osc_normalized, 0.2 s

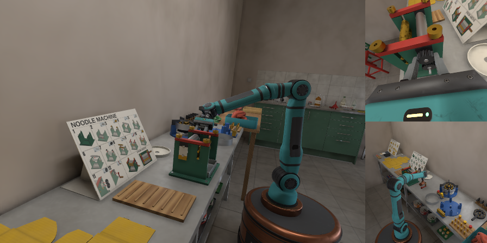R 606 370 148, 5 87 -49, 100 -6 -1, 39. Base. Camera 375 1461 455, 28 -94 -21, -95 -31 8

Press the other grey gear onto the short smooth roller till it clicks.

[0.006, 0.008, 0.000, 0.000, 0.000, 0.000, 1.00, 0.000, 0.000, 0.000]
